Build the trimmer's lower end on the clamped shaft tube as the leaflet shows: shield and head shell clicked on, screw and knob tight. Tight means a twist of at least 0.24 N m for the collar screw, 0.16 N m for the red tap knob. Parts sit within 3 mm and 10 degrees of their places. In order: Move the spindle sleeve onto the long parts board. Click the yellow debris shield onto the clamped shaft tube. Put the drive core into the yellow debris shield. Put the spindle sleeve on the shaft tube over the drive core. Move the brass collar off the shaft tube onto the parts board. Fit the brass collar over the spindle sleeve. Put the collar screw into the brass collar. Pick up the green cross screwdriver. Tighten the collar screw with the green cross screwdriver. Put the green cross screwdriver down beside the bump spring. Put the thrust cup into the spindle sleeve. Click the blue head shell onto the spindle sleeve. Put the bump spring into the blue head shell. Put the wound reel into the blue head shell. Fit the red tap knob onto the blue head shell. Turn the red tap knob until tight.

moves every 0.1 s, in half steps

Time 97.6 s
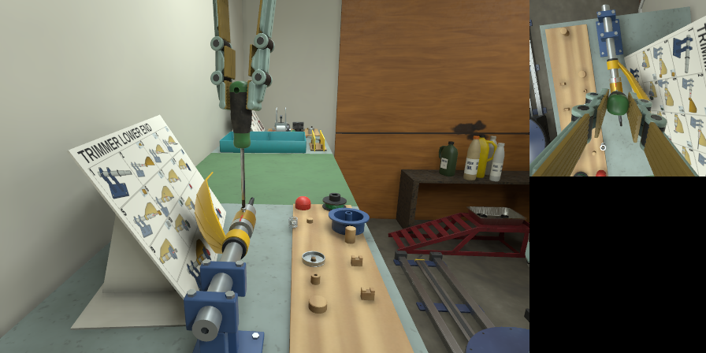C516 R489503381495599484406500534032e603389426

R497506494534500489490
R500506496522500494500
hold
R502504501
hold
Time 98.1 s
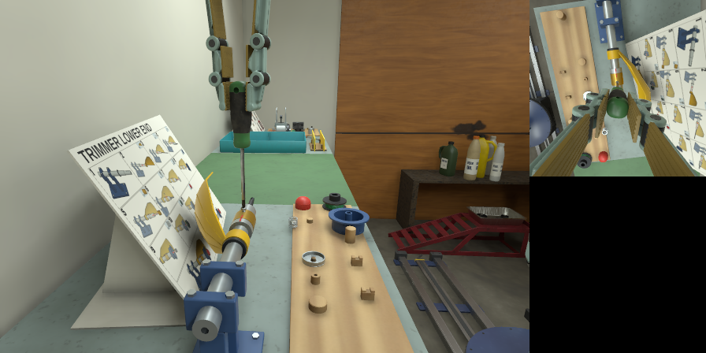C516 R488503380500600500406500534031e598396419

hold
hold
R503504499502532501500
R502506501500566500500
R502506501500578500500
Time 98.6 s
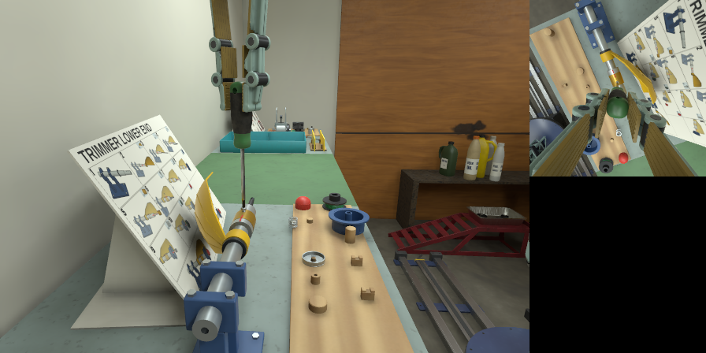C516 R489503380499600500417500556031e599396419

R500506500501580498500
R501504498501580498500
R501504498501578498500
R503504499500578500500
R503504499500578500500
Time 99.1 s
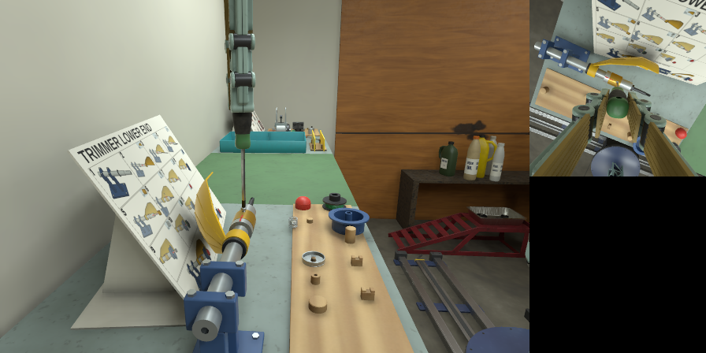C516 R489503380500600500487500599031e598397419

R503504499500578500500
R500504500501580498500
R500504500501578498500
R503504499500578500500
R503504499500566500500
